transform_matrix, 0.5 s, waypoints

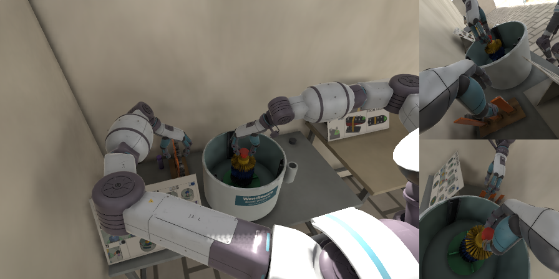R 652 151 289, -3 2 -100, 60 80 0, 32, tips 22 31 153, 34 83 155, 9 84 154. L 757 436 261, -1 0 -100, 2 100 0, 58, tips 22 -19 153, 33 -97 155, 9 -97 154. Base. Camera -14 474 1021, 72 -18 -67, -27 -96 -3
right matrix: -0.802 0.597 -0.032 0.652 0.596 0.802 0.020 0.151 0.038 -0.003 -0.999 0.289; gripper: 0.032; thumb: 0.022 0.031 0.153; index: 0.034 0.083 0.155; middle: 0.009 0.084 0.154
left matrix: -1.000 0.018 -0.010 0.757 0.018 1.000 0.004 0.436 0.010 0.004 -1.000 0.261; gripper: 0.058; thumb: 0.022 -0.019 0.153; index: 0.033 -0.097 0.155; middle: 0.009 -0.097 0.154
base: 0.000 0.000 0.000

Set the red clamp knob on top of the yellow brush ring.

right matrix: -0.068 0.998 0.004 0.653 0.997 0.068 0.038 0.151 0.038 0.007 -0.999 0.290; gripper: 0.017; thumb: 0.023 0.048 0.149; index: 0.032 0.073 0.152; middle: 0.008 0.078 0.152
left matrix: -1.000 0.018 -0.010 0.757 0.018 1.000 0.005 0.436 0.010 0.004 -1.000 0.261
base: 0.000 0.000 -0.001
